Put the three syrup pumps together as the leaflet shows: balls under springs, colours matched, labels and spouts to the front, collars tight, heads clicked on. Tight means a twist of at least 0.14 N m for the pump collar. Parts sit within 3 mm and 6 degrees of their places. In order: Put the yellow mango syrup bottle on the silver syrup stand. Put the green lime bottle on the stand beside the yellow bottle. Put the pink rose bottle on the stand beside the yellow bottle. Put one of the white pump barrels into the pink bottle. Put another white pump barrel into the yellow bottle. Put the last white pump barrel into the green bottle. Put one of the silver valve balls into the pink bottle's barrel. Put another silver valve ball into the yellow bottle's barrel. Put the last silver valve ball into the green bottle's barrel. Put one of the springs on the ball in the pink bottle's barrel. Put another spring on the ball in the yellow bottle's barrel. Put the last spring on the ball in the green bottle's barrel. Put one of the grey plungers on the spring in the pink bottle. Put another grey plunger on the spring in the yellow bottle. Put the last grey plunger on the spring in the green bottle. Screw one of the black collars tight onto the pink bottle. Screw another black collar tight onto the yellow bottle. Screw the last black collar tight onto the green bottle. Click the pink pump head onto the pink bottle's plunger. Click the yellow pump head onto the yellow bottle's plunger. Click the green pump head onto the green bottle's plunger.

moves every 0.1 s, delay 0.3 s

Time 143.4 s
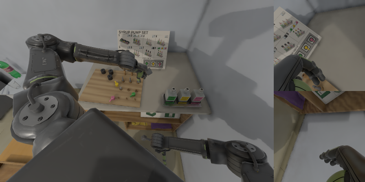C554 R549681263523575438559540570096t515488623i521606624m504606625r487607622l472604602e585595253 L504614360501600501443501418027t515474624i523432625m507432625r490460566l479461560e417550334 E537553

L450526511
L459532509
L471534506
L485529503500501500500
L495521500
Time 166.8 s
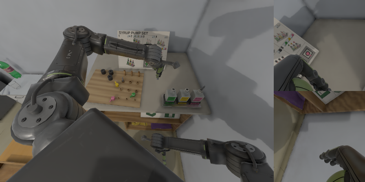C554 R549682263523575438559540570096t515488623i521606624m504606625r487607622l472604602e585595253 L537608362500600500450500414000t514463625i523451625m506445625r490459562l478460556e447547346 E537553

L553491473e554499490
L545498477500501500500e547501488
L532504484
L516511491501501499500
L505511497
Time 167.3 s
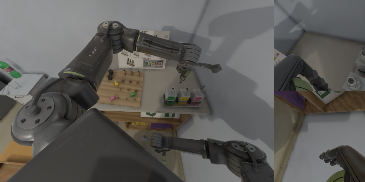C554 R549681263523575438559540570096t515488623i521606624m504606625r487607622l472604602e585595253 L564602349500600500448500415000t514463625i523451625m506445625r490459562l478460556e478544344 E537553

hold
hold
L499499499500500500500
hold
L500500498500500501500
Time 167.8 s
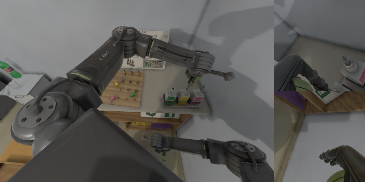C554 R549681263523575438559540570096t515488623i521606624m504606625r487607622l472604602e584595253 L576606343500600500447500415000t514463625i523451625m506445625r490459562l478460556e488547341 E537553

L501502498501500503500
L502504497501500504500
L501504496501500504500
L500504497
L500504499
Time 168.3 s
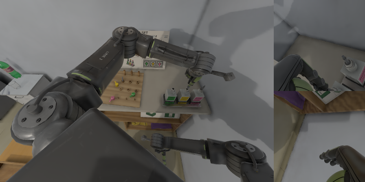C554 R549681263523575438559540570096t515488623i521606624m504606625r487607622l472604602e584595253 L576606343498600501447500415000t514463625i523451625m506445625r490459562l478460556e489547341 E537553

L500503500
L499502500
L499501500
L499502500
L500503499
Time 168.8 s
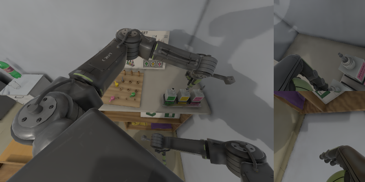C554 R549681263523575438559540570096t515488623i521606624m504606625r487607622l472604602e584595253 L577609343495600501447498415000t514463625i523451625m506445625r490459562l478460556e491548340 E537553

L500503498
L500503498
L499504499
L499505499
L499504499
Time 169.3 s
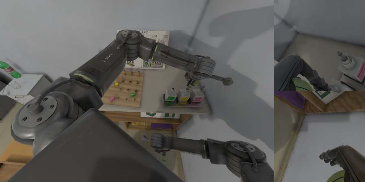C554 R549681263523575438559540570096t515488623i521606624m504606625r487607622l472604602e584595253 L577611343495600502447498415000t514463625i523451625m506445625r490459562l478460556e491549340 E537553

L500501499
hold
hold
Li500499500
L500498499t501498499m500501499
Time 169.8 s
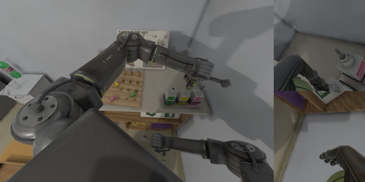C554 R549681263523575438559540570096t515488623i521606624m504606625r487607622l472604602e584595253 L576613343495600502447498415000t514463625i523451625m506445625r490459562l478460556e491550340 E537553

L500497499t500501500m500499500
Lt500503500i500497501m500497500
L499497499t500504500i501494501m500495500
L499494499t501512500i501480501m500487500r500500501l500500501
L499486499t501509499m500490500r500500502l500500502e501491499
L498478499t501505500i500486499r500501503e500486500
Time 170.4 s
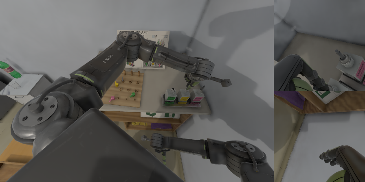C554 R549681263523575438559540570096t515488623i521606624m504606625r487607622l472604602e584595253 L577613343495600502447499415001t514464625i523452625m506445625r490459562l478460556e491550340 E537553

L492473502r500500502l500500502
L483473506500501500500i500499500r500500502
L467480513500501499500
L452488519500501499500m501500500l501501501
L445495523e442497512
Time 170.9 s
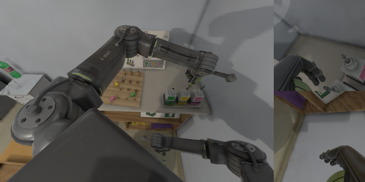C554 R549681263523575438559540570096t515488623i521606624m504606625r487607622l472604602e584595253 L576606343495600502447499415026t515474624i523434626m506433625r490460564l478460558e489545341 E537553

L444501523499501500500e442498507
L445505522499501499500e440503503
L445507521e441507498
L446509521500501500500e443507493
L446512521500501500500e446510489
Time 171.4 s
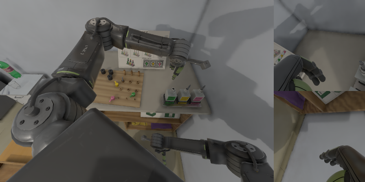C554 R549681263523575438559540570096t515488623i521606624m504606625r487607622l472604602e585595253 L551599354496600502445499416025t515473625i523433626m507433625r490459566l479461560e463542346 E537553

L446511522e445508484
L447513522500501499500e449506481
L447516521
L448514521
L447519521500500500500
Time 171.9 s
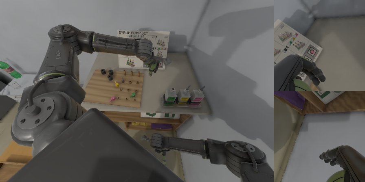C554 R549682263523575438559540570096t515488623i521606624m504606625r487607622l472604602e585596253 L524605365498600501444500417025t515473625i523433626m507433625r490459566l479461560e431546342 E537553

L448519521500501499500
L449522520
L452525520500500499500
L458528517500500499500
L466529513
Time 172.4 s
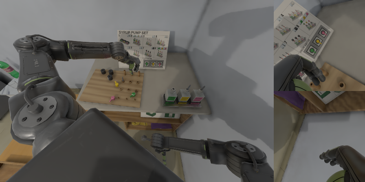C554 R549682263523575438559540570096t515488623i521606624m504606625r487607622l472604602e585595253 L492616379499600500443500418025t515473625i523433626m507433625r490459566l479461560e409550329 E537553

L481526507500501500500
L493520502
L499510499
hold
hold
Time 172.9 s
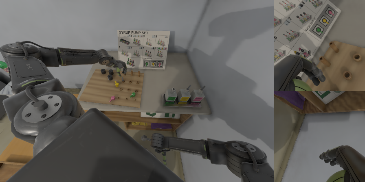C554 R550682263523575438559540570096t515488623i521606624m504606625r487607622l472604602e586595253 L472631387500600500442500419025t515473625i523433626m507433625r490459566l479461560e403552323 E537553

hold
L500499499
L501502499t500494500i500506500m500505500
L501508498
L501513498t500494499i500507499m500505500
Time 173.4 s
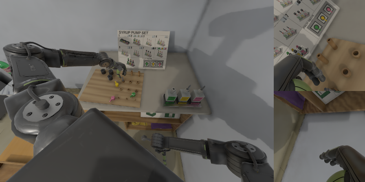C554 R550682263523575438559540570096t515488623i521606624m504606625r487607622l472604602e585595253 L472634387500600500441500419025t515473625i523433626m507433625r490459566l479461560e404552324 E537553

L500514499t500494499i500507499m500505500
L500511499t500495500i500506500m500505500
L500507498t500497500m500505500
L500504498t500497500i500505500m500505500
Lt500496500i500505500m500505500
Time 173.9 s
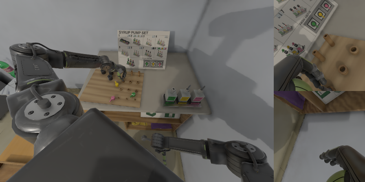C554 R549682263523575438559540570096t515488623i521606624m504606625r487607622l472604602e585595253 L472640387500600500441499419009t515465624i523442625m507440625r490459566l479461560e406553325 E537553

Lm500505500
Lt500499499i500502499m499501499
Lt500496499m499501499r500500498l500500499
Lt500496498r500500497l500500498
Lt500494499i499502500m500503500l500500497
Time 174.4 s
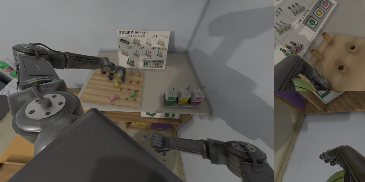C554 R549682263523575438559540570096t515488623i521606624m504606625r487607622l472604602e585595253 L472642387500600500441500419002t515463625i524447626m507445626r490459566l479461560e406554326 E537553

L501493498t500495499i499503500m500503499r500500498
L501482498
L508471495
L520463488500499500500
L533460482
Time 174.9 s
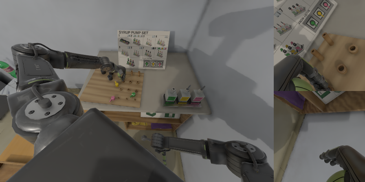C554 R549682263523575438559540570096t515488623i521606624m504606625r487607622l472604602e585595253 L472640387500600500441500419000t515462625i524448626m506445626r490459563l479461557e406554326 E537553

L542463477500499500500
L548468474e516495516
L550472473e522494520
L551475472500499500500e529494523
L551478471e535494523
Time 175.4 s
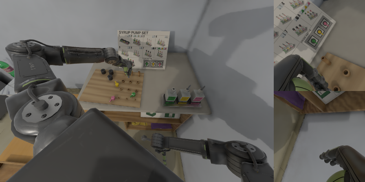C554 R550682263523575438559540570096t515488623i521606624m504606625r487607622l472604602e585595253 L487621379500600500443500418000t515462625i524449626m506445626r490460562l479461556e406552326 E537553

L553478471500499500500
L553480471
L553483471
L554485471499499501500e557491518
L554486471e559490514
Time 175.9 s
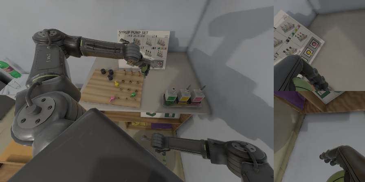C554 R549681263523575438559540570096t515488623i521606624m504606625r487607622l472604602e585595253 L516608365500600501444501417000t515462625i524449626m506445626r490460562l479461556e423548338 E537553

L554488471500499500500e559494509
L550493473e555497504
L542498477e547498500
L529504483500499500500
L514510491
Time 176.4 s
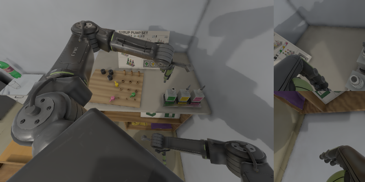C554 R549682263523575438559540570096t515488623i521606624m504606625r487607622l472604602e585595253 L545602349500600500446500416000t515462625i524449626m506445626r490460562l479461556e453544346 E537553

L504510496
L500505499
L500500499
hold
hold
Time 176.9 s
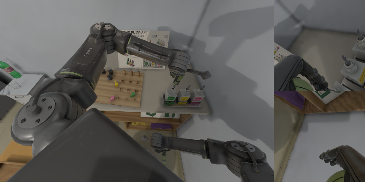C554 R549681263523575438559540570096t515488623i521606624m504606625r487607622l472604602e584595253 L555605344500600500447499415000t515462625i524449626m506445626r490460562l479461556e468545346 E537553

L500500498502500499500
L500502497504500499500
L500504496504500499500
L501504496504500499500
L500504497
L500504498
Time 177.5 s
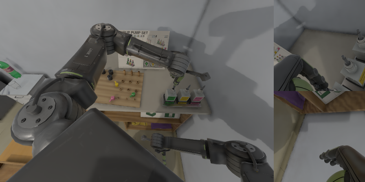C554 R549681263523575438559540570096t515488623i521606624m504606625r487607622l472604602e584595253 L555606344501600502447502415000t515462625i524449626m506445626r490460562l479461556e469546346 E537553

L500503499
L500502500
L499502500
L499502499
L500503498
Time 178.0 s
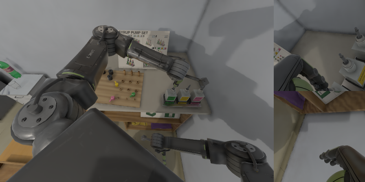C554 R549681263523575438559540570096t515488623i521606624m504606625r487607622l472604602e584595253 L556609343502600506447506416000t515462625i524449626m506445626r490460562l479461556e470548346 E537553

L501504498
L500504499
L500504499
L500504499
L500503498
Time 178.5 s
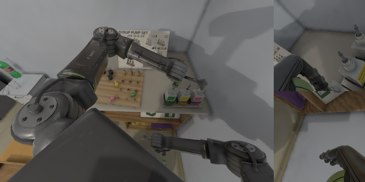C554 R549681263523575438559540570096t515488623i521606624m504606625r487607622l472604602e585595253 L556611343502600506447506416000t515462625i524449626m506445626r490460562l479461556e470549346 E537553

hold
hold
hold
L500498499t500498499i500501499m500502499
Lt500499500i500501500m500501500
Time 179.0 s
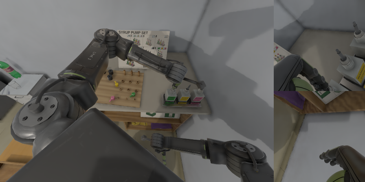C554 R549681263523575438559540570096t515488623i521606624m504606625r487607622l472604602e585595253 L556613343502600506447506416000t515462625i524449626m506445626r490460562l479461556e470550346 E537553

L500497499t500502500i500498500m500498500
Lt500504500i499496500m500496500
L500497498t500509499i499488499m500490499r500500501l500500501
L500494498t500511500i500483499m500489500r500500502l500500502
L500487499t500506500i501487499m500493500
L500481499i501494499m500498500r500500502l500500502e499488500
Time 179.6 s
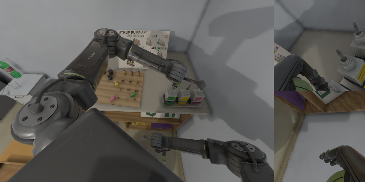C554 R549681263523575438559540570096t515488623i521606624m504606625r487607622l472604602e585595253 L556612343502600506447506416002t515463625i524448626m506444626r490460562l479461556e470550346 E537553

L500479499t500499500r500500502e499488500
L500480499i500501500e498488500
L500482499
L500483498
L500484498
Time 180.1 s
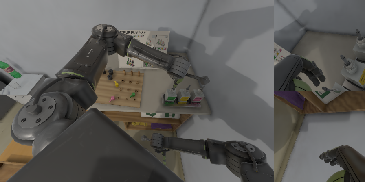C554 R549682263523575438559540570096t515488623i521606624m504606625r487607622l472604602e584595253 L556606343502600506447506416023t515472625i524434625m506434625r490460565l478461559e469546346 E537553

L500487499
L500492499
L500496499
hold
hold
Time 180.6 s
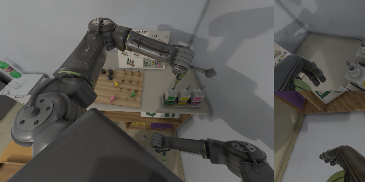C554 R549681263523575438559540570096t515488623i521606624m504606625r487607622l472604602e585595253 L556598343502600506447506416023t515472625i524435625m506434625r490460566l478461559e469541346 E537553

B501500500
B508503500
B521508500
B533513500
B539516500
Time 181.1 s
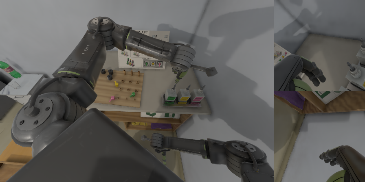C554 R549681263523575438559540570096t515488623i521606624m504606625r487607622l472604602e585595253 L556596343502600506447506416023t515472625i524435625m506434625r490460566l478461559e469541346 E537553

B538515500
B530511500
B516506500
hold
hold
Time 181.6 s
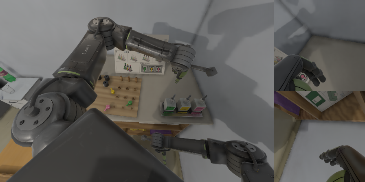C554 R549681262523574437559541570096t515488623i521606624m504606625r487607622l472604602e584595249 L556597343501600505447505415023t515472625i524435625m506434625r490460566l478461559e468541342 E537553

hold
hold
hold
hold
hold
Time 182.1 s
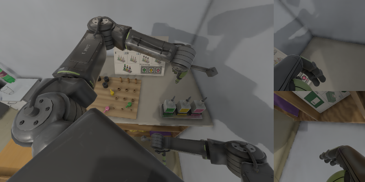C554 R549681263523575438559540571096t515488623i521606624m504606625r487607622l472604602e585595255 L556596343502600506447506416022t515472625i524435625m506434625r490460566l478461559e469541347 E537553

hold
hold
L499498499t500501500i500499500m500499500
L494494501500501500500t500513500i500487500m500487500
L485490503500502500500t500515500i500485500m500485500
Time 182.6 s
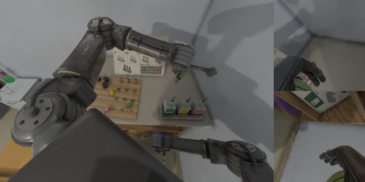C554 R549681263523575438559540570096t515488623i521606624m504606625r487607622l472604602e585595253 L555596343502600506447506416022t515472625i524435625m506434625r490460566l478461559e468541346 E537553

L468493507499503500500m500488500
L452499511499504500500
L442504514499505500500e432505494
L438508515499505501500e428507487
L438510515499504501500e430509479
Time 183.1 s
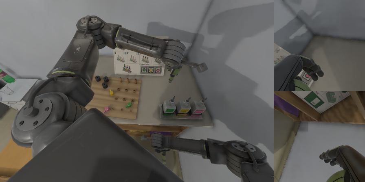C554 R549681263523575438559540570096t515488623i521606624m504606625r487607622l472604602e584595253 L545594346502600505444505417051t515486625i524420625m506420625r490460566l478461559e459541346 E537553

L439512515500503500500e432511472
L439513515500503500500
L439514515500504500500
L439517515499504501500
L439516515499504501500
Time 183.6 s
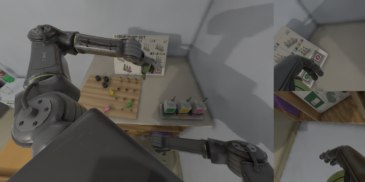C554 R549681263523575438559540570096t515488623i521606624m504606625r487607622l472604602e585595253 L512599355502600504438504422052t515487625i524420625m506420625r490460566l478461559e422545337 E537553

L440518515499503500500
L441519515500503500500
L441521515500504501500e478504463
L441523515500504501500e483504469
L443526515500504500500e488502476
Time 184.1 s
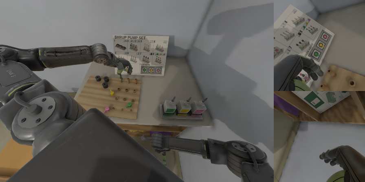C554 R549681263523575438559540570096t515488623i521606624m504606625r487607622l472604602e586595253 L479610364502600501432502426052t515487625i524420625m506420625r490460566l478461559e395550314 E537553

L445530514500504501500
L452534512500504501500
L461536510500504501500
L477531506
L492523502
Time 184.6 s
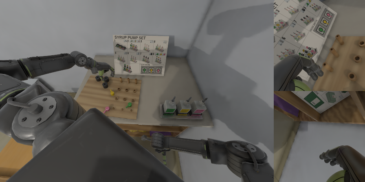C554 R550681263523575438559540570096t515488623i521606624m504606625r487607622l472604602e586595253 L447625372501600500427501432052t515487625i524420625m506420625r490460566l478461559e387551299 E537553

L499512499
hold
hold
hold
hold
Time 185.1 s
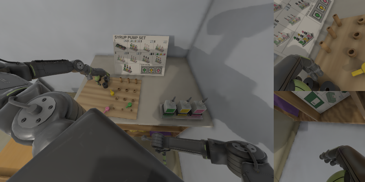C554 R550681263523575438559540570096t515488623i521606624m504606625r487607622l472604602e586595253 L439638375500600500425500434052t515487625i524420625m506420625r490460566l478461559e388552302 E537553

L502504498500501500500t500493500i500505500m500505500
L502510497
L502512498i500505500m500505500
L501511498t500495500i500505500m500505500
L500508499t500496500i500505500m500505500
L500504499t500496500i500505500m500505500
